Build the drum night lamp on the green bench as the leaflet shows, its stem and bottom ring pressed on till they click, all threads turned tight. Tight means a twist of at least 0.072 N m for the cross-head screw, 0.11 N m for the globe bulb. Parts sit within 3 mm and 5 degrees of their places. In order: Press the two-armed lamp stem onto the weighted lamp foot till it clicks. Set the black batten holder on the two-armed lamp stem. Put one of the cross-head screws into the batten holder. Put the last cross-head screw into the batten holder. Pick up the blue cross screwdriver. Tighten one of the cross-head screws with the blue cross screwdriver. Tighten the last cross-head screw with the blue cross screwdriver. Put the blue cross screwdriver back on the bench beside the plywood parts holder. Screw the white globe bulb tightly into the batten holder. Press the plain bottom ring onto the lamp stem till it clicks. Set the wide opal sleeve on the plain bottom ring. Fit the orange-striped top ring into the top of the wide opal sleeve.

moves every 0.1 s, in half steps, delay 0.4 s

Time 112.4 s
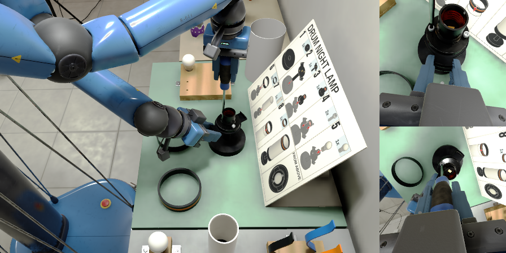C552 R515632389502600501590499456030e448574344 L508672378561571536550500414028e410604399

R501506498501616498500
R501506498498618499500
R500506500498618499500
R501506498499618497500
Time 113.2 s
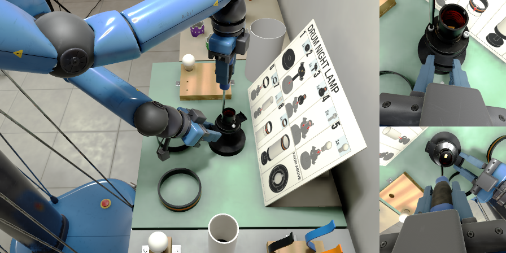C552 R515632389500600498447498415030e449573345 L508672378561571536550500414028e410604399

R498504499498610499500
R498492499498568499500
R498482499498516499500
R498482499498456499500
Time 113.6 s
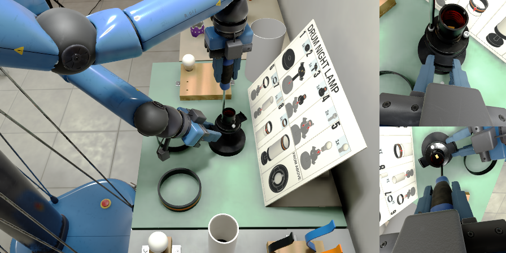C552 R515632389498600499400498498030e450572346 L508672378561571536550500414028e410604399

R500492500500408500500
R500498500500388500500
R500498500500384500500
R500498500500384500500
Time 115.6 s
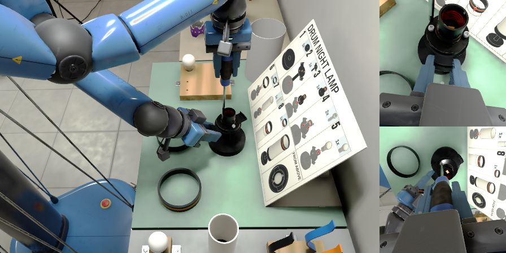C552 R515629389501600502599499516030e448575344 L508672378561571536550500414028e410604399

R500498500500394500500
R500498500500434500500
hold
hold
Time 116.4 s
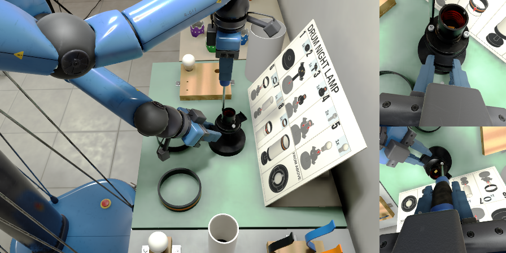C552 R515629389498600501511499599030e449573345 L508672378561571536550500414028e410604399

R498526499500508500500
R500520500500548500500
R500508500500592500500
R500506500500612500500
R500506500500616500500
R500506500500616500500
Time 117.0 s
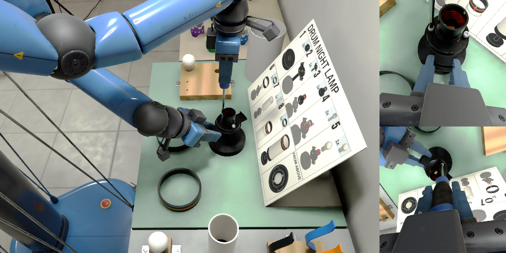C552 R515632389498600501514499599030e449573344 L508672378561571536551500414028e410604399

R500504500500618500500
R500506500500616500500
R500506500500616500500
R500504500501618498500
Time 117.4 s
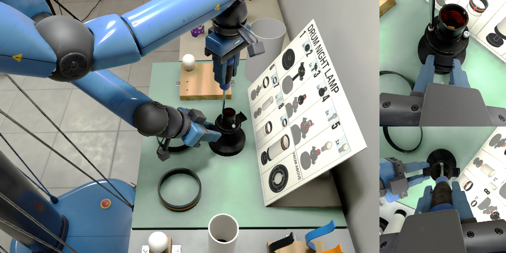C552 R515632389500600502579499561030e448574344 L508672378561571536550500414028e410604399

R500504500501618498500
R500504500500616500500
R500506500500616500500
R500504500501616498500
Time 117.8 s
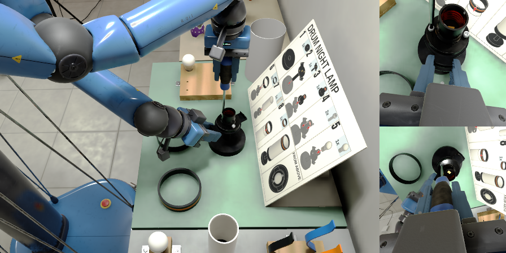C552 R515632389501600501597499477030e448574344 L508672378561571536550500414028e410604399

R500504500501618498500
R500504500500618500500
R500506500500616500500
R500506500499616497500
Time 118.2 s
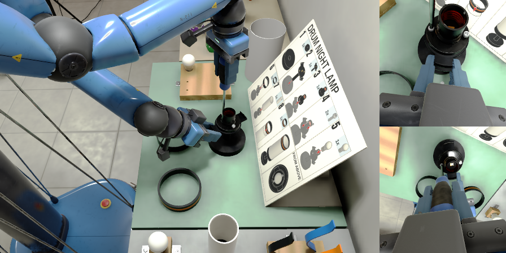C552 R515632389502600500543499410030e448574345 L508672378561571536550500414028e410604399

R498506499499616497500
R500506500501618498500
R501504498500618500500
R500506500498616499500
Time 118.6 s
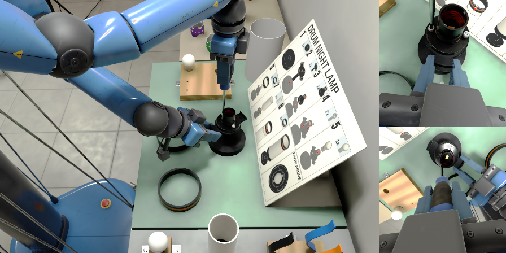C552 R515632389500600498457498410030e449573345 L508672378561571536550500414028e410604399

R498502499498608499500
R498492499499568497500
R499480497500516500500
R500482500500454500500
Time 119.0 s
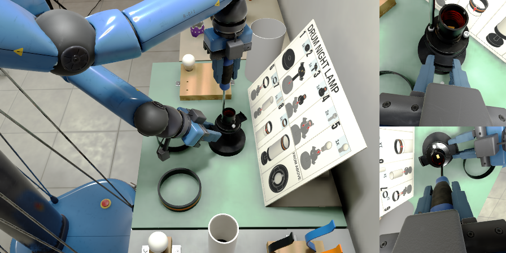C552 R515632389499600498403498477030e449572346 L508672378561571536550500414028e410604399

R500492500500406500500
R500498500500388500500
R500498500500386500500
R500498500500386500500
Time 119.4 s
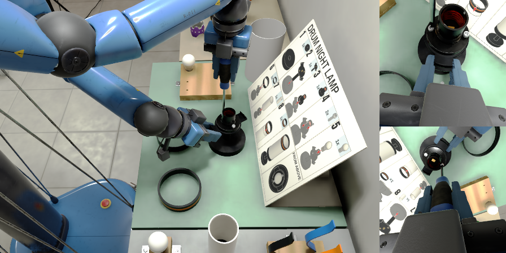C552 R515630389498600499403499526030e449572345 L508672378561571536550500414028e410604399

R502498501500384500500
R502498501500384500500
R500498500500384500500
R499498502500384500500
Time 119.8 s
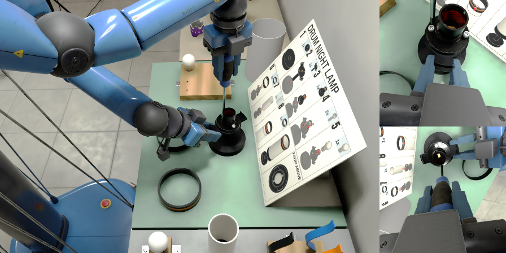C552 R515629389500600498414499450030e449573345 L508672378561571536550500414028e410604399

R499500502500386500500
R500500500500384500500
R500498500500384500500
R500498500500384500500
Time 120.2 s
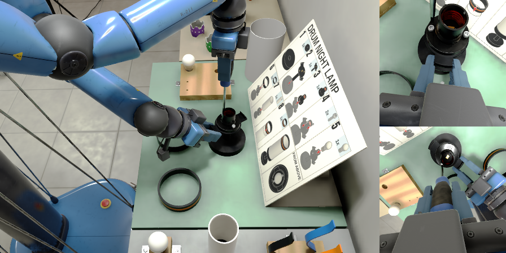C552 R515629389502600499485499401030e448574345 L508672378561571536550500414028e410604399

R498498499500384500500
R497498501500386500500
R499498502500384500500
R500498500500384500500
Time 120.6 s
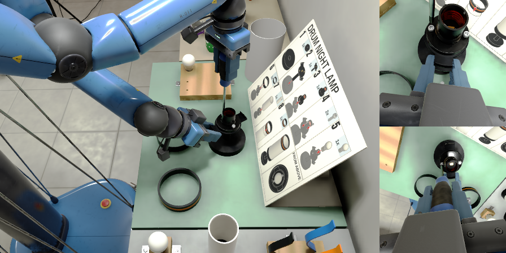C552 R515629389502600501567499425030e448575344 L508672378561571536550500414028e410604399

R500498500500384500500
R500500500500384500500
R500498500501384498500
R498498499501384498500
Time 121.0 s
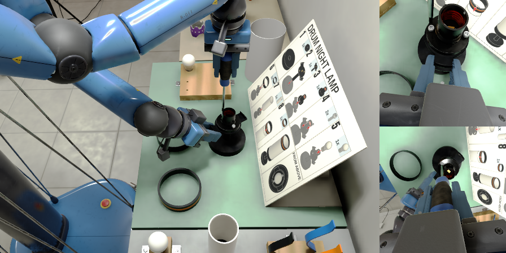C552 R515629389501600502600499505030e448575344 L508672378561571536550500414028e410604399

R498498499500392500500
R500498500500434500500
R500498500500478500500
R500500500
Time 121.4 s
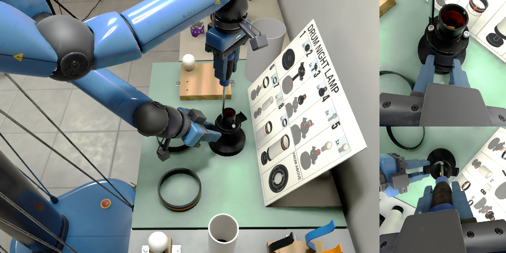C552 R515629389499600502559499581030e449574344 L508672378561571536550500414028e410604399

R500500500500500500500
R500502500
R500514500
R500526500500502500500
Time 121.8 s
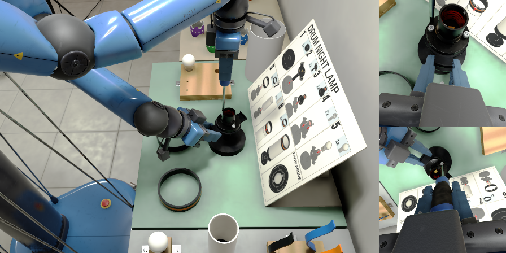C552 R515629389498600501511499599030e449573344 L508672378561571536550500414028e410604399

R500520500500516500500
R500506500500532500500
R500506500500538500500
R500506500500538500500
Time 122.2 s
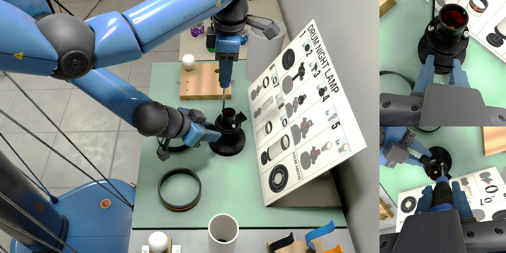C552 R515631389498600501511499599030e449573344 L508672378561571536550500414028e410604399

R500506500500538500500
R500506500500544500500
R500506500500572500500
R500506500501602498500
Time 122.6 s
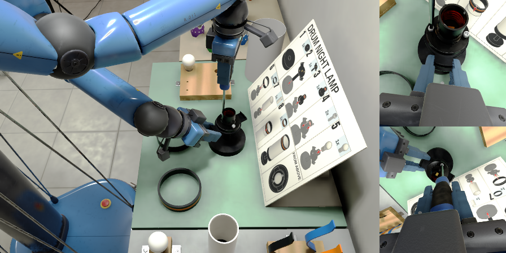C552 R515632389498600502534499594030e449573345 L508672378561571536550500414028e410604399

R500506500501614498500
R500506500500616500500
R500506500501618498500
R500506500501618498500
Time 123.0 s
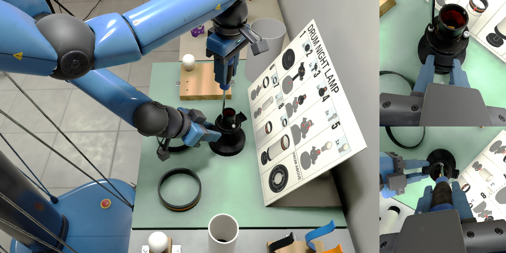C552 R515632389499600502572499569030e449573344 L508672378561571536550500414028e410604399

R500506500501616498500
R501506498501616498500
R501506498501618498500
R503506499501618498500
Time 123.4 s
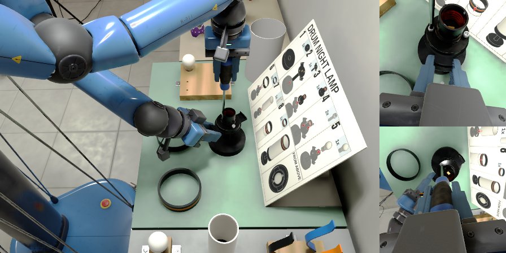C552 R515632389501600502599499487030e448575344 L508672378561571536550500414028e410604399

R502506501500616500500
R500506500499616497500
R500506500499618497500
R501506498501618498500
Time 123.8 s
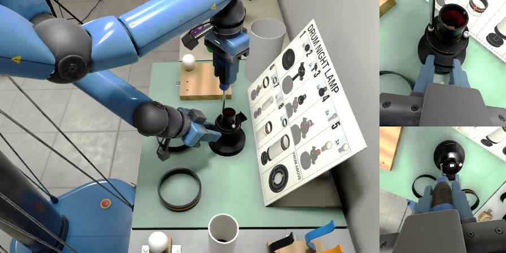C552 R515632389502600500553499415030e447575344 L508672378561571536550500414028e410604399

R501506498501618498500
R501506498498618499500
R500506500498616499500
R498506499499616497500
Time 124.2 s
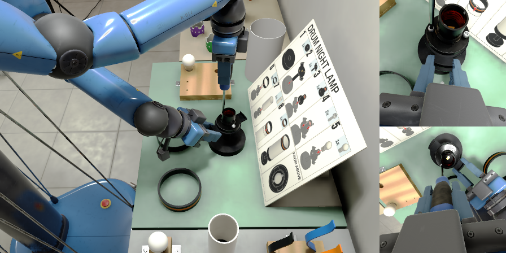C552 R515632389501600498468498405030e448573345 L508672378561571536550500414028e410604399

R498506499499618497500
R499504497498610499500
R501492498500568500500
R498480499498516499500
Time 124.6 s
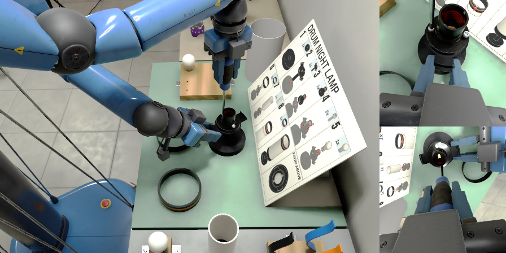C552 R515632389499600498406498465030e449572346 L508672378561571536550500414028e410604399

R498482499498456499500
R500502500500502500500
R500506500
hold
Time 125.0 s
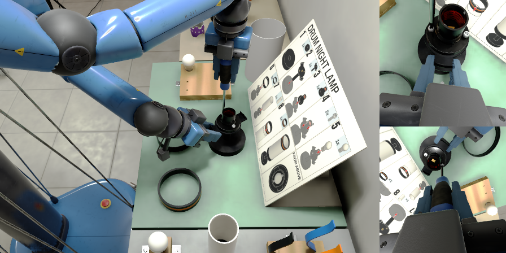C552 R515631389498600498404499527030e450572345 L508672378561571536550500414028e410604399

hold
hold
R499504502500514500500
R501508503500530500500
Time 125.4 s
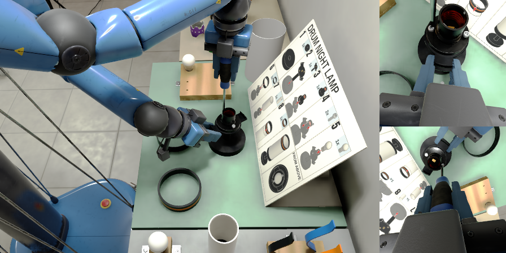C552 R515631389498600498404499526030e449572345 L508672378561571536550500414028e410604399

R501506503500536500500
R500500500500534500500
R500500500500520500500
R500500500
hold
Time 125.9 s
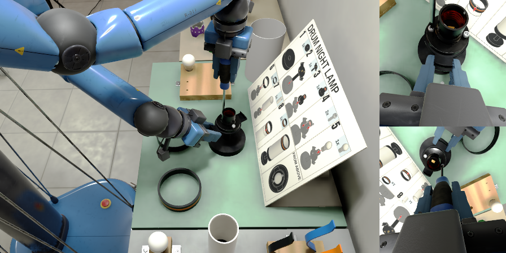C552 R515632389498600498407499537030e450571346 L508672378561571536550500414028e410604399

hold
hold
hold
hold
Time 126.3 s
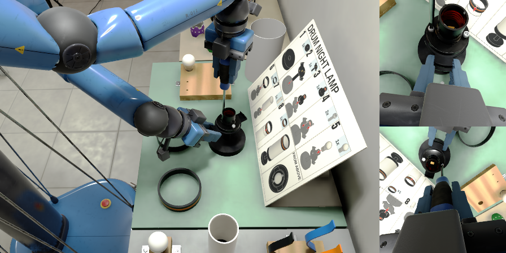C552 R515632389497600499414499551030e450571346 L508672378561571536550500414028e410604399

R501498498
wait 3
R500492500
R500484500498494499500
R500488500500454500500
R500494500500410500500
